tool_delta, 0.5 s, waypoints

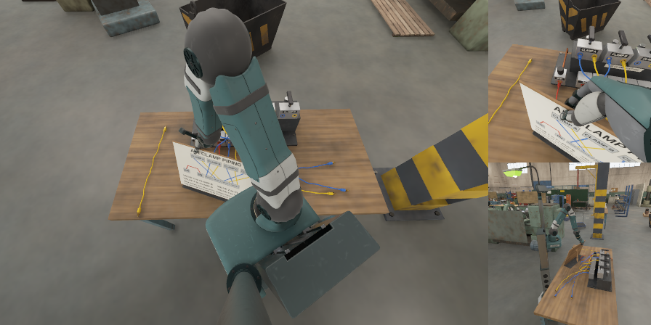R -215 711 423, -53 81 -24, 21 40 89, 0, tips 15 40 124, 21 54 126, 4 54 125. Base. Head -30 63. Camera 1811, 0 89 45, 100 0 0

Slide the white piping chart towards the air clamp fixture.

R505532487497504507500t503529486i499481491m501492496 B500500500 E501500
